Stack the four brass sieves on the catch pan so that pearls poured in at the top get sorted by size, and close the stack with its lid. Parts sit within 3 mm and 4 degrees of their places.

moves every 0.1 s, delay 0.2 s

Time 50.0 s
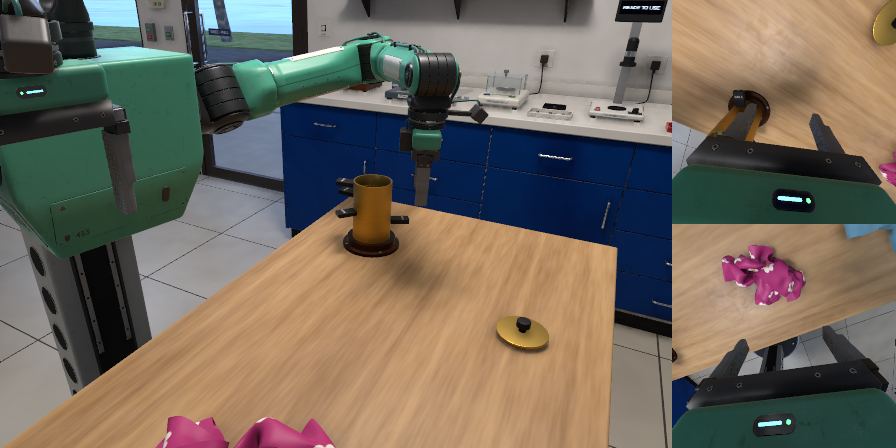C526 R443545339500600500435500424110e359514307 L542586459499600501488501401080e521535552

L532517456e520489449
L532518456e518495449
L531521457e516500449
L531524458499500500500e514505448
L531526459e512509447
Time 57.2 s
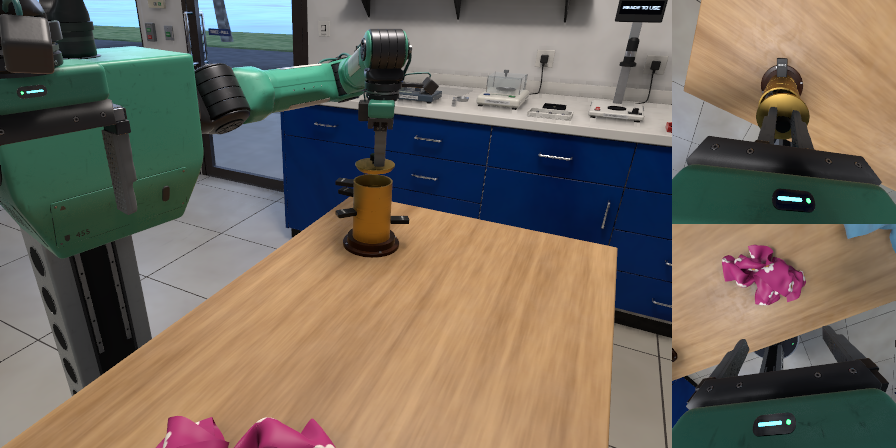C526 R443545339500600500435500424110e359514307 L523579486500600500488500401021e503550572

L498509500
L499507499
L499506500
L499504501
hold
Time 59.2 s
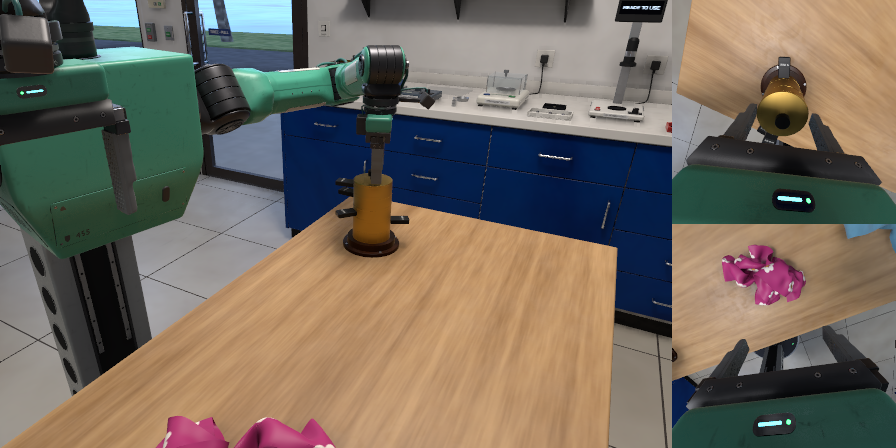C526 R443545339500600500435500424110e359514307 L522584487500600500488500401080e501553574

L498469523
L498476524
L498485520e489497509
L498489517e487489510
L498491515e487488510
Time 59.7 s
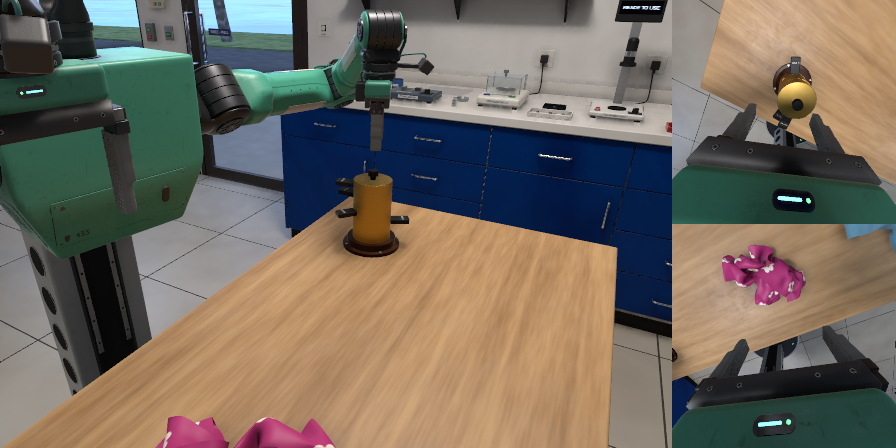C526 R443545339500600500435500424110e359514307 L522569495500600499488499401080e499555576

L498493512e490492507
L498496506e496496502
L499498502e500498500
hold
hold
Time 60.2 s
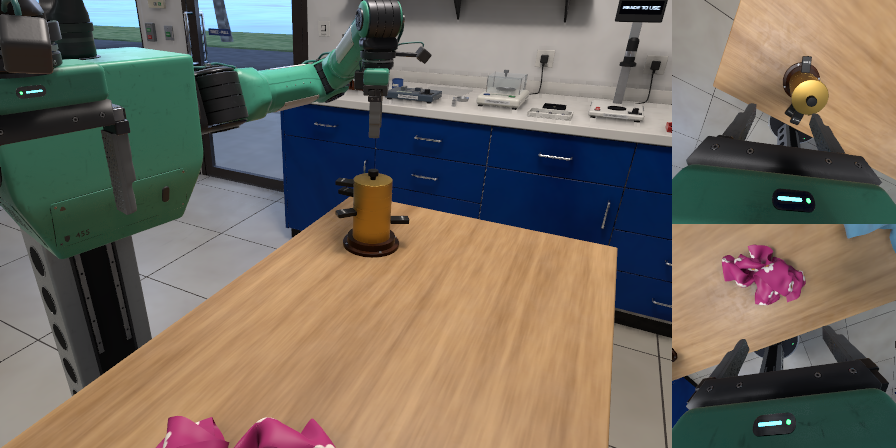C526 R443545339500600500435500424110e359514307 L521566501500600500488500401080e492551580

hold
hold
hold
hold
hold
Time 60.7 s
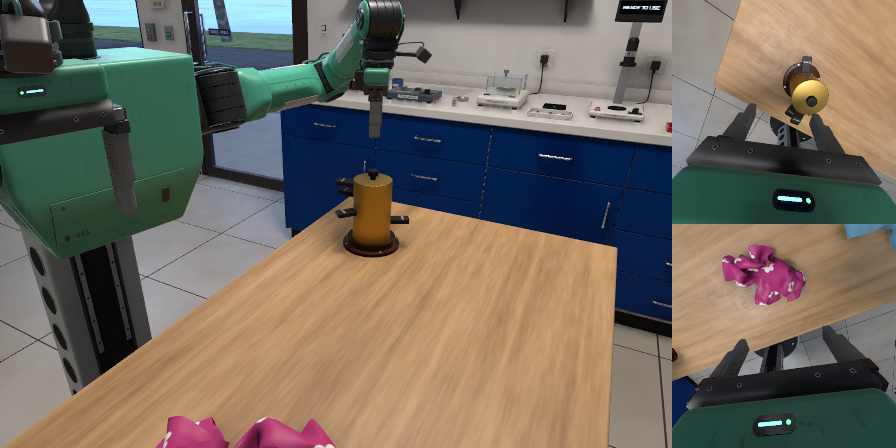C526 R443545339500600500435500424110e359514307 L521566502500600500488500401080e492551580

hold
hold
hold
hold
hold
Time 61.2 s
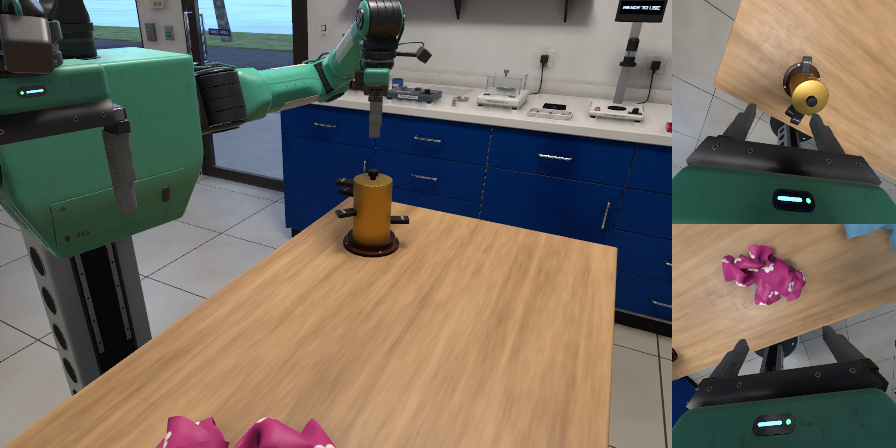C526 R443545339500600500435500424110e359514307 L521566502500600500488500401080e492551580

done
